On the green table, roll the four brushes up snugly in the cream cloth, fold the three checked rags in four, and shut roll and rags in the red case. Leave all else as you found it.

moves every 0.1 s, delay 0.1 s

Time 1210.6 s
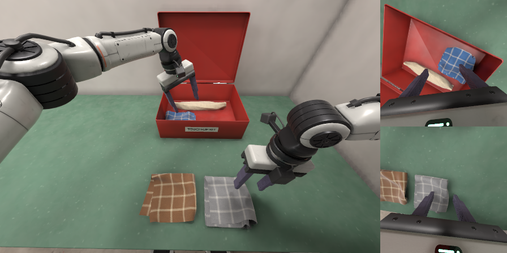C546 R545605289491600501600509496062e620517271 L496591374523596514419527448100e439524302 E500546

hold
hold
hold
L506508506503504500478
L511515512506508499460
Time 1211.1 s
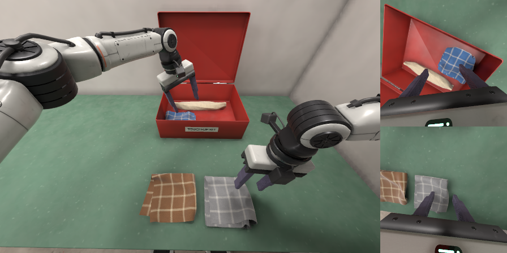C546 R545605289491600501600509495059e621517271 L497592374523596515418527449100e439524302 E500546

L513519514507509499460
L512518515507508499460
L513517514507508499460
L512517514508508499460
L512517514508509499460
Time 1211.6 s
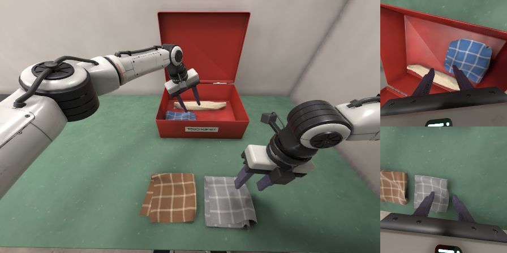C546 R545605289491600501600509495059e620517271 L504601382528593522412534467060e445532303 E500546

L511517513507508500460
L508516508504505500460
L503514503502501500473
L500513501
L499513501
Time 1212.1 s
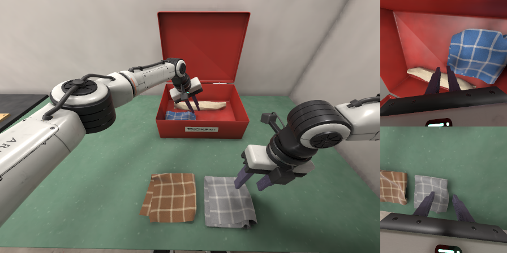C546 R545605289491600501600509495059e620517271 L508610386530591527409536478020e451540302 E500546

L500513501
L500512500
L500508499
hold
hold
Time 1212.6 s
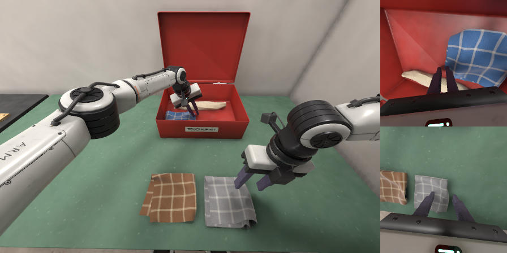C546 R545605289491600501600509495059e621517271 L507616386530591527410537478014e452543302 E500546

hold
L500500500
L500501500
L500503500
L501503500
L500503501
L497504501
L495503501
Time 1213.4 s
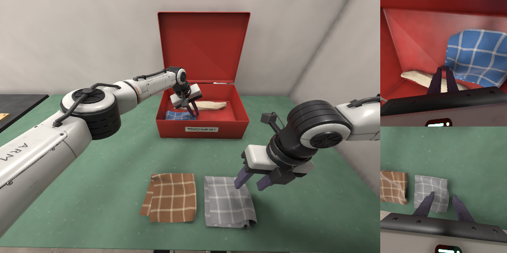C546 R545605289491600501600509495059e621517272 L507617386530591528410537478014e453544302 E500546

L494503502
L495503502
L495503501
L495503501
L494504502
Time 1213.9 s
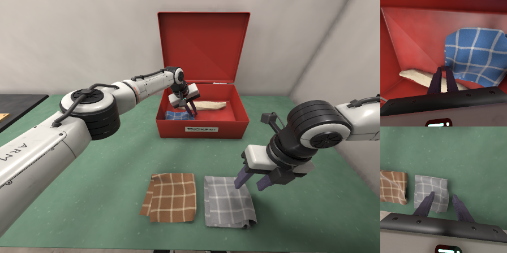C546 R545606289491600501600509495059e620517272 L505617387530591528410537478013e452544302 E500546

L494504502
L494503501
L494504501
L494504502
L495504501
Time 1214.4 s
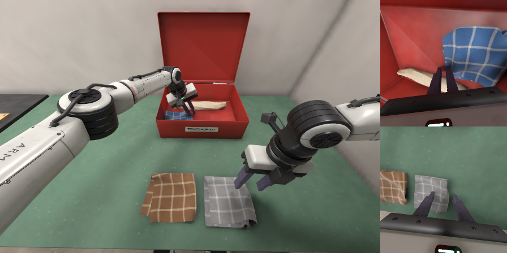C546 R545605289491600501600509495059e620517272 L503617388531591528410537478013e451544302 E500546

L497504500
hold
hold
hold
R500503500500500500497 L498498500
R500506499500500500493 L498492500
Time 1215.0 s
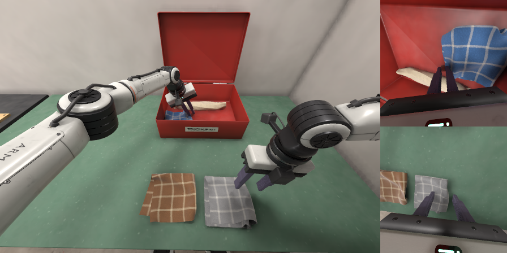C546 R545605289491600501600509495059e620517272 L502617389531591528410537478013e451545302 E500546

R500508499 L499488500
R500508499500499500493 L500486500
R501508499 L501486500
R501508499500500500496 L500486499499500500522
R500508498 L498484493496497500500
